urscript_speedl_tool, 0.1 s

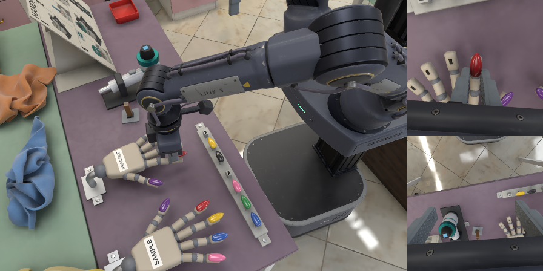R 27 389 644, 0 100 0, 33 0 -95, 110. L -101 638 389, 0 100 0, 16 0 -99, 15. Base. Camera 716, -4 82 56, 100 4 0

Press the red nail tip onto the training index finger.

speedl(in_tool([0.000, 0.000, 0.000, 0.00, 0.00, 0.00]), a=5) # right
rq_move(0) # right
speedl(in_tool([-0.006, 0.001, 0.018, 0.00, 0.00, 0.00]), a=5) # left
rq_move(255) # left
set_base([0.000, 0.000, 0.00])
